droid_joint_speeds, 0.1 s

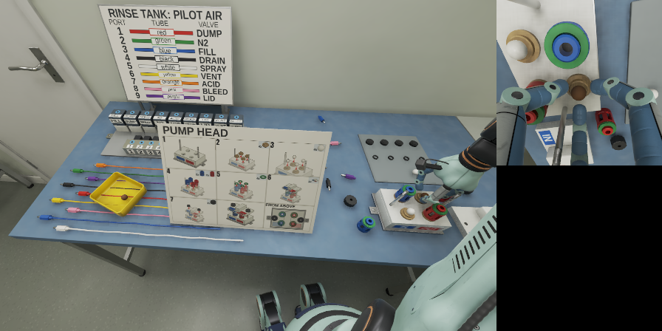R joints 55 18 109 12 47 -10, 251 -365 77, 1 1 -100, 61 -79 0, 30, tips 0 -23 147, 20 12 147, -20 12 147. Torso joints 220. Base. Head -10 53. Camera 48 197 610, 59 -11 -80, -17 -98 0

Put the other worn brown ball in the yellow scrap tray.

[0.00, 0.00, 0.00, 0.00, 0.00, 0.00, 0.79, 0.000, 0.000, 0.000, 0.000, 0.000, 0.000, 0.000, 0.000, 0.000, 0.000, 0.000, 0.000, 0.00, 0.00, 0.00]
